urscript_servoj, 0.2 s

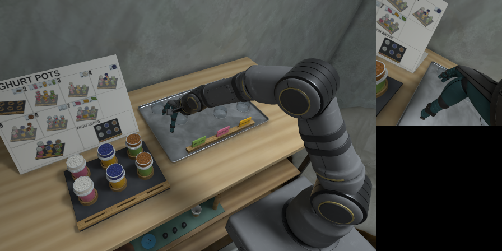R joints -27 30 -11 104 5 7 30, 562 179 105, 4 29 -96, 99 -15 0, 78, tips 12 -6 105, 18 85 105, 4 85 106. Torso joints 540. Base. Camera 6 434 738, 58 -36 -73, -48 -88 5
servoj([-0.4796, 0.5303, -0.1896, 1.8090, 0.0900, 0.1163, 0.5179])
rq_move(8)
set_thumb([0.012, -0.006, 0.105])
set_index([0.018, 0.085, 0.105])
set_middle([0.004, 0.085, 0.106])
set_torso([0.540])
set_base([0.000, 0.000, 0.0000])

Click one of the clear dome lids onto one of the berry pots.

servoj([-0.4284, 0.6049, -0.2327, 1.7657, 0.1689, 0.0614, 0.6033])
rq_move(6)
set_thumb([0.012, -0.006, 0.104])
set_base([0.000, 0.000, -0.0001])
